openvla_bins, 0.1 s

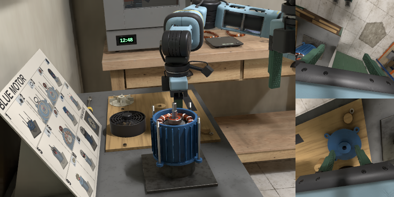R 89 44 1020, 5 93 37, -2 37 -93, 56. L 261 -12 617, 6 93 36, 29 33 -90, 110. Base. Camera 479, -6 -93 -36

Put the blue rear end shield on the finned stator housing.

128 134 130 128 128 128 130 128 128 128 128 128 128 255 128 128 128
